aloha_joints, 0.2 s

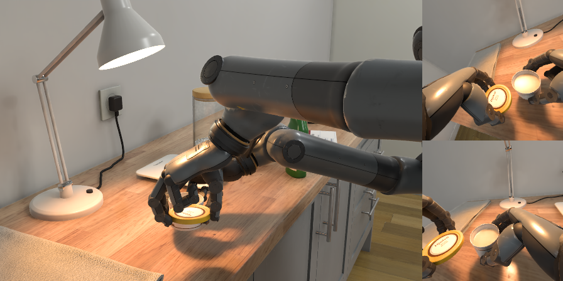R joints -23 12 11 129 22 -48 55, 491 -371 60, 59 49 -65, 68 -73 7, 53, tips 16 4 124, 26 75 125, 6 72 125, -14 43 57. L joints 90 2 -75 62 -126 66 -110, 514 -275 100, -2 -7 -100, -96 28 0, 61, tips 16 -6 124, 27 -86 125, 6 -81 124, -13 -42 57. Torso joints 664. Camera 720 390 439, -33 -90 -30, -94 35 -1
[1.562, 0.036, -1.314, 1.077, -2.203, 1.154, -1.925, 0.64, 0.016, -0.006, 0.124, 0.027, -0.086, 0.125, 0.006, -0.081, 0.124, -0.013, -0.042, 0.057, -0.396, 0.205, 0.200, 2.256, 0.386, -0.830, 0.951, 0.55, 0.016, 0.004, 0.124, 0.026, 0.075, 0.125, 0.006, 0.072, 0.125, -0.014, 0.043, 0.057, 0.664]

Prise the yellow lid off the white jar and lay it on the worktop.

[1.521, 0.000, -1.354, 1.045, -2.241, 1.112, -1.897, 0.48, 0.020, -0.048, 0.115, 0.025, -0.063, 0.122, 0.006, -0.061, 0.119, -0.013, -0.041, 0.057, -0.405, 0.178, 0.201, 2.260, 0.203, -0.826, 1.123, 0.40, 0.020, 0.048, 0.116, 0.024, 0.054, 0.119, 0.006, 0.051, 0.116, -0.013, 0.042, 0.057, 0.663]
